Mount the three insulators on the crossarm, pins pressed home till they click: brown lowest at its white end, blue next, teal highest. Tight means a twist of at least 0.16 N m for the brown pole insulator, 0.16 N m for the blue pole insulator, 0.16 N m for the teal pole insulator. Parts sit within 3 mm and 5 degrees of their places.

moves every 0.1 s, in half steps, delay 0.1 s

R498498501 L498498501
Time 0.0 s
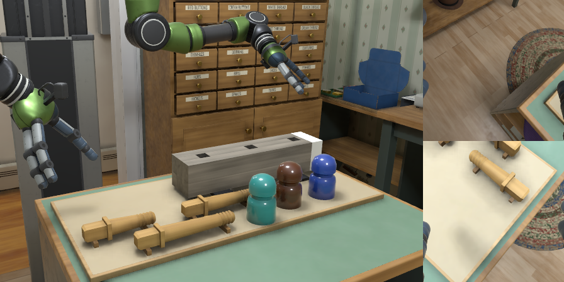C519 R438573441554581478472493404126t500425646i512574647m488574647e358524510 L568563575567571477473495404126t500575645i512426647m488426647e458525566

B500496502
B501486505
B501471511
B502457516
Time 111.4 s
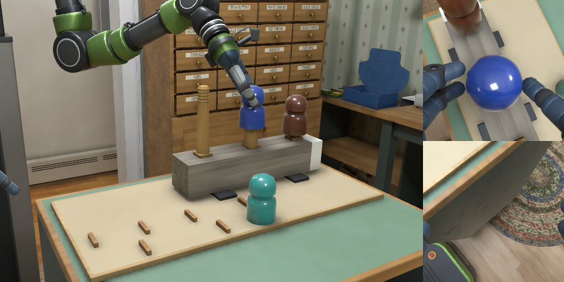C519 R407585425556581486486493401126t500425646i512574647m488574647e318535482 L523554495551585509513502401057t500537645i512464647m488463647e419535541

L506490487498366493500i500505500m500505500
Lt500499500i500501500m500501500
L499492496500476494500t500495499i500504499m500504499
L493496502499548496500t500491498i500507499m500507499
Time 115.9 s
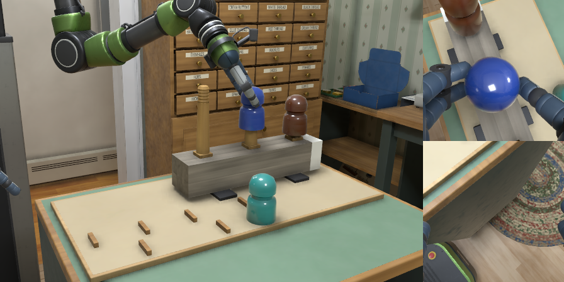C519 R407585425556582486486493401126t500425646i512574647m488574647e318535482 L524554495554584502503501400044t500530645i512470646m488468646e417536542

L496494505498556499500
L498494506500556500500
L499494504500554500500
L497494503500546500500
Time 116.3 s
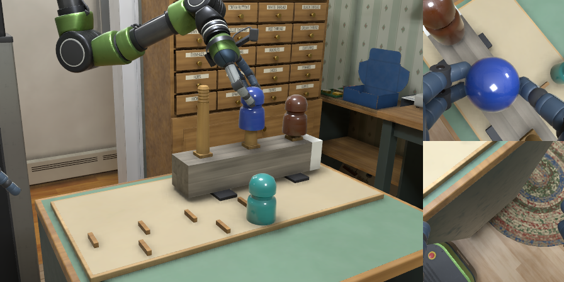C519 R407585425556582486486493401126t500425646i512574647m488574647e318535482 L524554495552584486475500403044t500530645i512470646m488469646e420535543

L497494503500534500500
L495494503500526500500
L496496501500496500500
hold
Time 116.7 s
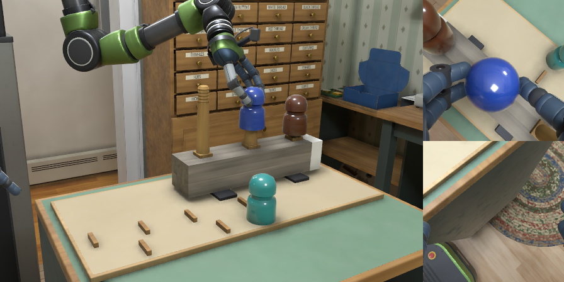C519 R407585425556582486486493401126t500425646i512574647m488574647e318535482 L524554495549584477458500409043t500530645i512470646m488469646e424535543

hold
hold
hold
L498498501500500500500
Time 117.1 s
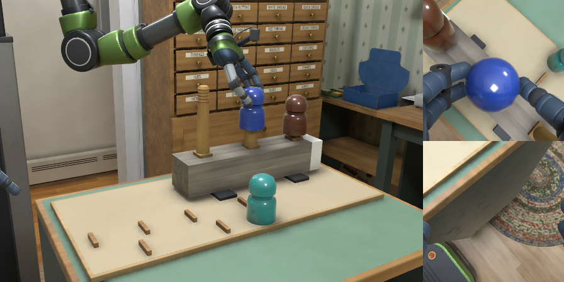C519 R407585425556582486486493401126t500425646i512574647m488574647e318535483 L524554495550584480463500407043t500530645i512470646m488468646e423535543

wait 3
Lt500485496i500512497m500513497
L496496501499498498500t500494499i500505499m500505499
Lt500501500i500499500m500499500
Lt500502500i500498500m500498500
L496492501t500503500i500497500m500497500
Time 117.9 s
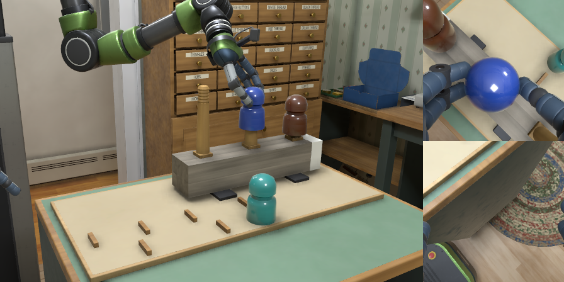C519 R407585425556582486486493401126t500425646i512574647m488574647e318535482 L524554495551584480463500407045t500531645i512469647m488467646e423535543

L496486501t500504500i500496500m500496500
L498470501t500511500i500488500m500490500
L498454499i500490500m500492500
L498432487500496500500t500508501
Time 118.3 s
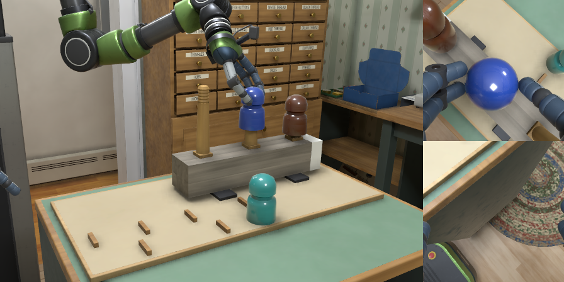C519 R407585425556582486486493401126t500425646i512574647m488574647e318535482 L523552495551584480463500407055t500536645i512464647m488463647e423535543

L498422466499490502500
L499442425499476502500
L501474385499464502500
L500506354499456502500
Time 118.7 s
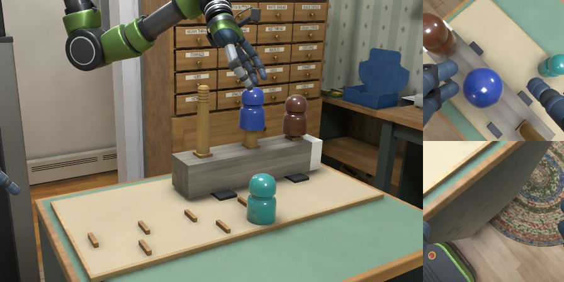C519 R407585425556582486486493401126t500425646i512574647m488574647e318535482 L524542491551584482468500405070t500544646i512457647m488457646e427534541

L499528341499452502500
L499548343499452502500
L498570351499456502500
L499594370498462499500
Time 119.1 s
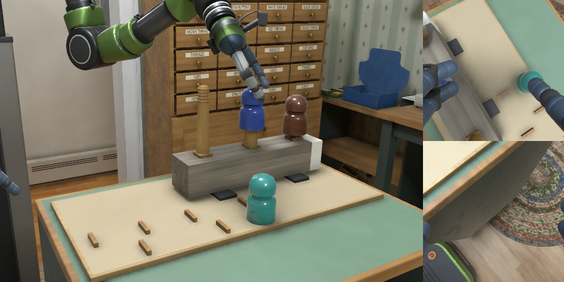C519 R407585425556582486486493401126t500425646i512574647m488574647e318535482 L525545469552585496491500400070t500544646i512457647m488457646e430532532

L499612391498468499500
L499606420498476499500
L498586445498484499500
L496554470
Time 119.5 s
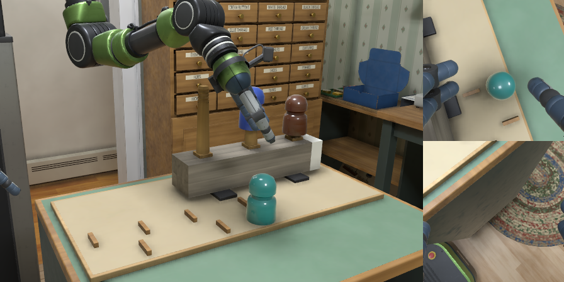C519 R407585425556582486486493401126t500425646i512574647m488574647e318535483 L525560451551586506511500401070t500544646i512457647m488457646e432529523

hold
L497512497500498500500
hold
hold
